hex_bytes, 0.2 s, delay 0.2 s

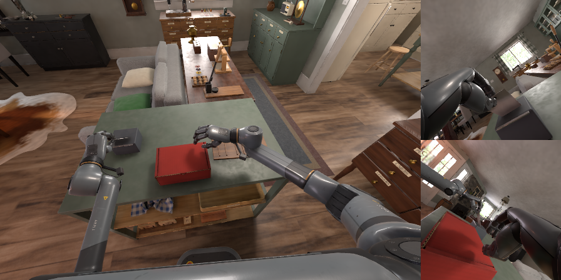R -43 519 416, -69 71 11, -70 -70 10, 27, tips 17 25 123, 25 68 124, 6 69 124, -15 69 121. L -416 495 416, -15 65 75, 15 76 -63, 0, tips 17 -40 123, 24 -52 124, 6 -53 124, -13 -49 120. Base. Head -4 50. Camera 649, 0 77 64, 100 0 0

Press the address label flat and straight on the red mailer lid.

800800800800800800B668008008008008008008008008008008008009AE85E72669E7A877CFFF800800800800800800800800800800800800800800800800800
